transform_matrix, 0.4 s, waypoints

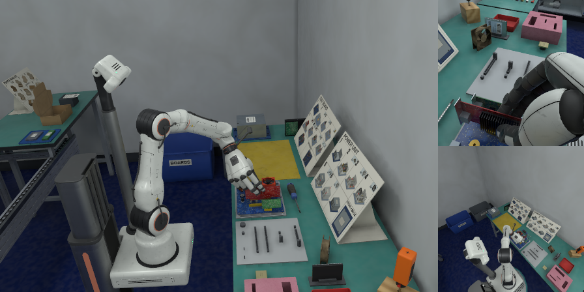R 484 239 99, 50 -1 -87, 1 -100 1, 9, tips 22 50 176, 33 80 178, 10 80 178, -14 60 80, -31 60 72. Base. Camera 431 -1176 1048, -6 89 -46, 100 3 -9
matrix: 0.867 0.010 0.498 0.484 0.015 -1.000 -0.005 0.239 0.498 0.012 -0.867 0.099; gripper: 0.009; thumb: 0.022 0.050 0.176; index: 0.033 0.080 0.178; middle: 0.010 0.080 0.178; ring: -0.014 0.060 0.080; little: -0.031 0.060 0.072
base: 0.000 0.000 0.000

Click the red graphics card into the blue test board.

matrix: 0.867 0.011 0.498 0.483 0.015 -1.000 -0.005 0.238 0.497 0.012 -0.867 0.097; gripper: 0.000; thumb: 0.025 0.082 0.163; index: 0.030 0.064 0.172; middle: 0.008 0.065 0.170; ring: -0.014 0.060 0.079
